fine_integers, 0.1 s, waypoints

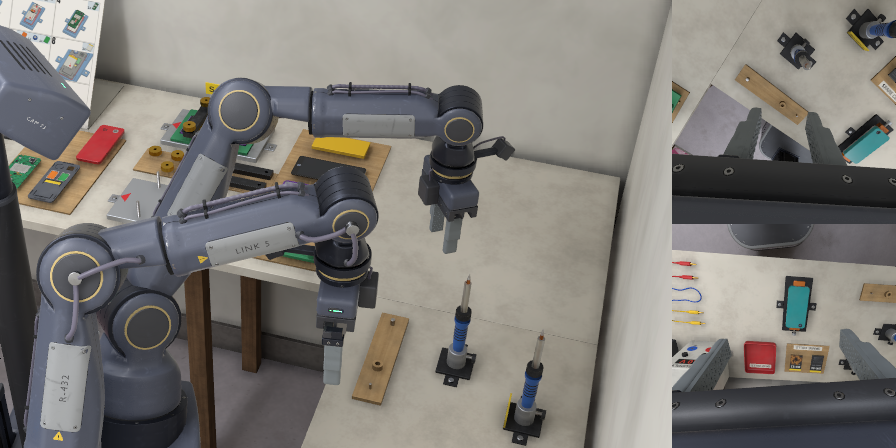R 375 49 1163, 0 0 -100, 0 100 0, 110. L 505 395 1077, 0 0 -100, 42 -91 0, 44. Base. Camera 452 -968 2181, -7 78 -63, 99 12 4
37473,4923,116294,-5,-31415,23,11000,50454,39481,107683,-30659,-6739,14,4435,0,0,0

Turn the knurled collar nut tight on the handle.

done
